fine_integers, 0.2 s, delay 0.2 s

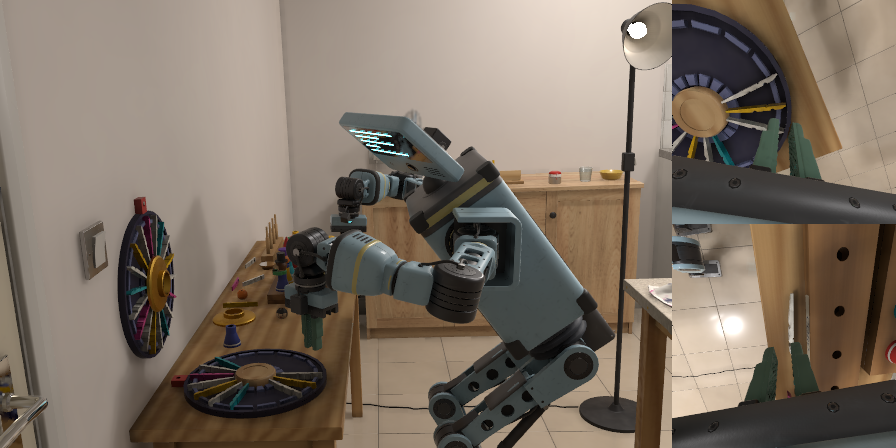R 410 -306 93, 8 1 -100, 99 13 8, 17. L 457 464 114, 1 -1 -100, -77 64 -1, 13. Base. Camera 317 1809 678, 6 -97 -23, -100 -5 -5
41038,-30595,9268,20381,23233,905,1708,45680,46352,11350,-13260,28415,-148,1311,0,0,0

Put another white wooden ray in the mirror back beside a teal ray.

42599,-30878,5786,22379,20954,1026,1708,45672,46368,11337,-13288,28435,-150,1311,0,-11,0
